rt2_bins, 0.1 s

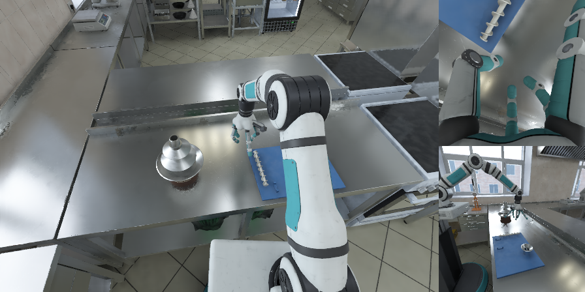R 658 95 1015, -8 -2 -100, 9 100 -2, 48, tips 0 -36 146, 109 -36 133, 18 24 147, -18 24 147, -110 -35 132. Base. Camera 20 190 1744, 63 2 -78, 3 -100 0

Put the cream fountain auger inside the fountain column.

0 133 113 118 129 131 127 188 128 123 127 128 128 129 126 126 127 129 127 127 128 128 128 128 128 128
